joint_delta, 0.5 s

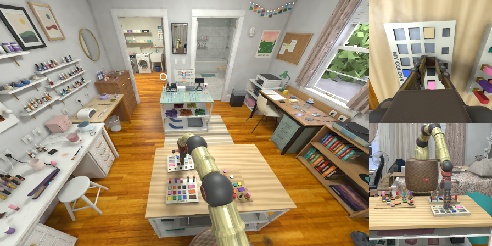R joints 0 61 21 56 0 42 98, 763 5 49, -1 0 -100, -99 12 1, 27. Torso joints 387. Base. Camera 67 170 1092, 76 -20 -62, -25 -97 0

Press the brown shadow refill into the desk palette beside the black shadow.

R499516498489500497500491 B500500500
